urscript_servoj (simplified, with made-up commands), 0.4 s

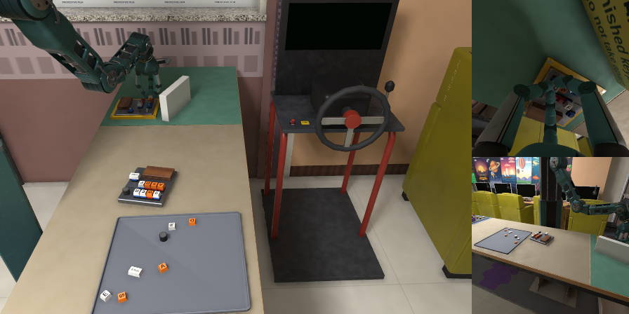R joints -36 30 73 13 -66 161, 495 333 850, -1 0 -100, -58 -81 0, 7, tips 0 -4 152, 14 8 152, -14 8 152. Torso joints 697. Base. Camera -61 -949 1495, 50 64 -58, 79 -62 1
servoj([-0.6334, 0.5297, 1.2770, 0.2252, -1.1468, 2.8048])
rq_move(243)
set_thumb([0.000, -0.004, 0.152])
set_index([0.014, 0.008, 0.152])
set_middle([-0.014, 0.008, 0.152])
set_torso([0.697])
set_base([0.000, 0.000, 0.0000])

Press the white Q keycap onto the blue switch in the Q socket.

servoj([-0.6348, 0.5211, 1.2650, 0.2243, -1.1226, 2.7987])
rq_move(255)
set_thumb([0.000, -0.001, 0.151])
set_index([0.010, 0.005, 0.150])
set_middle([-0.008, 0.005, 0.149])
set_base([0.000, 0.000, 0.0004])
